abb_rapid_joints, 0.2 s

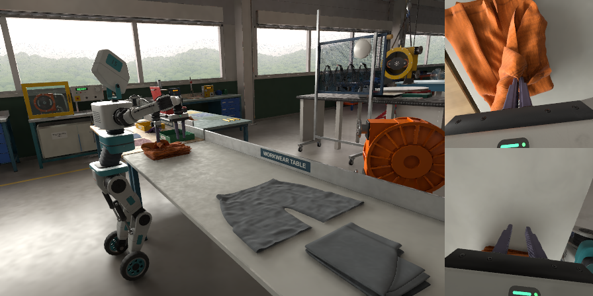R joints 123 59 -115 115 -74 86 -34, 406 -276 1000, 1 0 -100, -100 9 -1, 37. L joints 102 22 -102 110 99 -78 72, 373 42 925, -3 -2 -100, -24 -97 3, 4. Torso joints 360. Base. Camera -547 -2021 1417, 58 77 -25, 79 -61 -5
T_ROB_R: MoveAbsJ [122.5,59.3,-115.1,114.5,-74.3,86.1,-33.9], vmax, fine, tool0;
T_ROB_R: g_MoveTo 36.6;
T_ROB_L: MoveAbsJ [101.5,22.3,-102.5,110.1,99.0,-77.7,71.6], vmax, fine, tool0;
T_ROB_L: g_MoveTo 3.6;
Set_torso [360.0];
Set_base [0.0,0.0,0.0];

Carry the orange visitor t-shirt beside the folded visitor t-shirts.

T_ROB_L: MoveAbsJ [102.0,24.5,-100.6,108.0,101.5,-80.1,60.8], vmax, fine, tool0;
T_ROB_L: g_MoveTo 0.0;
Set_base [-0.1,0.0,0.0];
